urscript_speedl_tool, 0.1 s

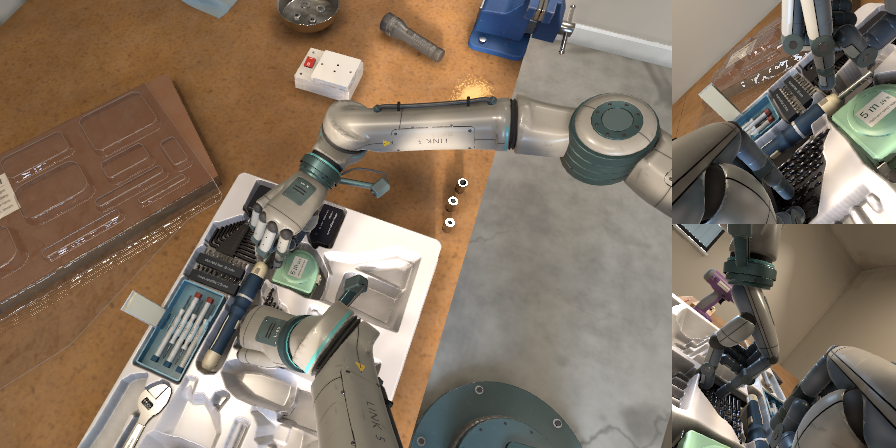R -99 620 243, -36 81 -47, -47 -59 -66, 0, tips 22 45 80, 18 50 119, 6 37 87, -8 32 78, -19 32 71. L -96 662 137, 2 100 -1, 93 -2 -37, 0, tips 15 -36 122, 16 -60 122, 6 -36 86, -9 -32 78, -18 -32 70. Camera 738, -2 90 44, 100 2 0

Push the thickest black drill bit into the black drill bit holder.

speedl(in_tool([0.000, 0.000, 0.000, 0.00, 0.00, 0.00]), a=5) # right
rq_move(255) # right
set_thumb([0.000, 0.000, 0.000]) # right
set_index([0.000, 0.000, 0.000]) # right
set_middle([0.000, 0.000, 0.000]) # right
set_ring([0.000, 0.000, 0.000]) # right
set_little([0.000, 0.000, 0.000]) # right
speedl(in_tool([-0.008, 0.004, -0.001, 0.12, 0.03, 0.00]), a=5) # left
rq_move(255) # left
set_thumb([0.000, 0.000, 0.000]) # left
set_index([0.000, 0.000, 0.000]) # left
set_middle([0.000, 0.000, 0.000]) # left
set_ring([0.000, 0.000, 0.000]) # left
set_little([0.000, 0.000, 0.000]) # left
